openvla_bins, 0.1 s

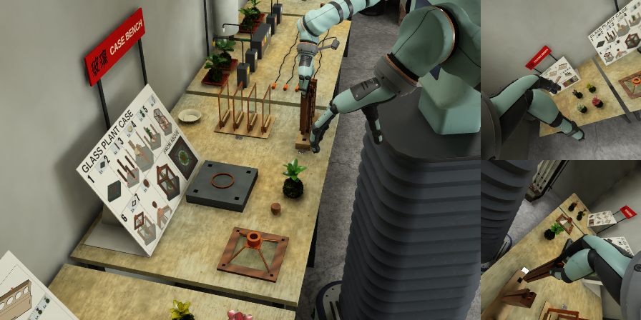R 199 -207 1582, 3 79 61, -34 58 -74, 6, tips 14 27 104, 13 54 105, 6 37 53. L 166 -30 803, 2 79 61, 100 -7 5, 81, tips 13 10 103, 18 -89 104, 3 -89 105. Base. Camera 1007, -2 -79 -61

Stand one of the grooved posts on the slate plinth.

117 130 123 128 139 136 0 128 128 128 128 128 128 128 128 128 128 128 128 128 128 128 255 128 128 128 128 128 128 128 128 128 128 128 128
